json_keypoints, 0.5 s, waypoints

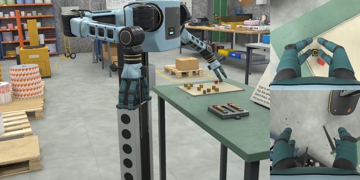R 149 -481 1071, 0 0 -100, 0 100 0, 112, tips 19 -66 131, 19 66 131, -19 66 131, -19 -66 131. L 207 716 905, 52 13 -84, 24 -97 0, 10, tips 19 13 131, 19 -13 131, -19 -14 131, -19 15 132. Base. Camera 627 -1361 1369, -46 85 -25, 88 46 -4
{"right": {"points": [149.4, -480.6, 1191.2, 149.3, -546.5, 1071.3, 149.3, -414.8, 1071.2], "thumb": [18.6, -65.9, 131.1], "index": [18.6, 65.8, 131.2], "middle": [-18.6, 65.7, 131.2], "ring": [-18.6, -65.8, 131.2]}, "left": {"points": [143.7, 700.6, 1006.0, 210.3, 701.7, 905.0, 202.8, 731.3, 905.0], "thumb": [18.5, 13.3, 131.1], "index": [18.6, -13.3, 131.4], "middle": [-18.6, -14.4, 131.4], "ring": [-18.6, 14.8, 131.6]}, "base": [0.0, 0.0, 0.000]}

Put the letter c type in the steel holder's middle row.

{"right": {"points": [149.9, -480.0, 1191.4, 149.8, -546.0, 1071.4, 149.8, -414.3, 1071.3], "thumb": [18.6, -65.8, 131.2], "index": [18.6, 65.7, 131.2], "ring": [-18.6, -65.7, 131.2]}, "left": {"points": [143.2, 716.0, 998.8, 208.4, 698.5, 898.3, 209.0, 729.5, 898.1], "thumb": [18.5, 13.8, 131.2], "index": [18.6, -13.6, 131.5], "middle": [-18.6, -9.3, 130.2], "ring": [-18.6, 9.7, 129.7]}, "base": [-0.1, -0.1, 0.000]}
